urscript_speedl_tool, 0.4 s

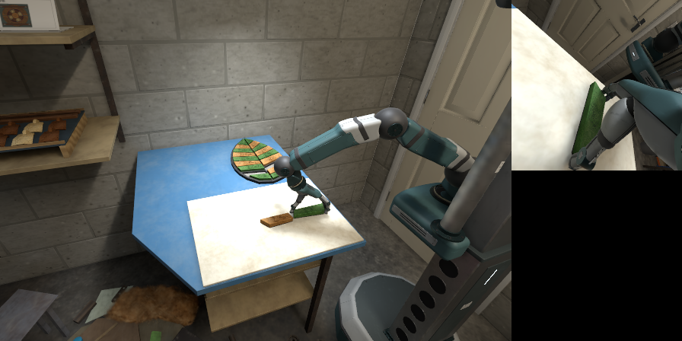R 228 684 767, 2 99 -12, 100 0 9, 96, tips 16 -22 117, 21 119 117, 4 112 121. Base. Camera 711, 1 54 84, 100 -2 0

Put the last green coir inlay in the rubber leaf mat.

speedl(in_tool([-0.127, 0.017, -0.058, 0.02, -0.03, -0.27]), a=5)
rq_move(0)
set_thumb([0.000, 0.000, 0.000])
set_index([0.000, 0.000, 0.000])
set_middle([0.000, 0.000, 0.000])
set_base([0.000, 0.000, 0.000])
